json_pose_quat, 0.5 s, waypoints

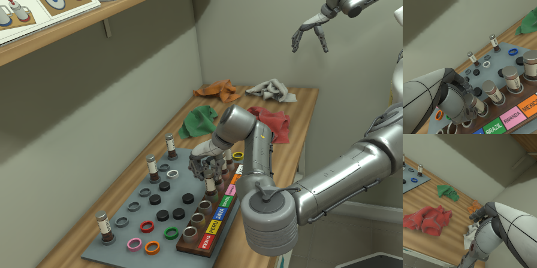R 471 -399 1102, 0 0 -100, 100 0 0, 104, tips 9 -10 133, 25 112 135, 7 113 135, -11 113 131. L 580 293 926, 0 0 -100, -99 -14 0, 27, tips 15 -29 134, 26 -72 135, 7 -72 135, -11 -47 60. Base. Camera 64 1085 1602, 48 -73 -49, -86 -49 -12
{"right": {"position": [0.471, -0.399, 1.102], "rotation": [0.001, -0.707, -0.707, 0.000], "gripper": 0.104, "thumb": [0.009, -0.010, 0.133], "index": [0.025, 0.112, 0.135], "middle": [0.007, 0.113, 0.135], "ring": [-0.011, 0.113, 0.131]}, "left": {"position": [0.580, 0.293, 0.926], "rotation": [0.001, 0.755, -0.656, 0.001], "gripper": 0.027, "thumb": [0.015, -0.029, 0.134], "index": [0.026, -0.072, 0.135], "middle": [0.007, -0.072, 0.135], "ring": [-0.011, -0.047, 0.060]}, "base": [0.000, 0.000, 0.000]}

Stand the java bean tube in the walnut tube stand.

{"left": {"position": [0.602, 0.255, 0.977], "gripper": 0.045, "thumb": [0.014, -0.021, 0.134], "index": [0.026, -0.081, 0.135], "middle": [0.007, -0.081, 0.135], "ring": [-0.011, -0.043, 0.070]}}
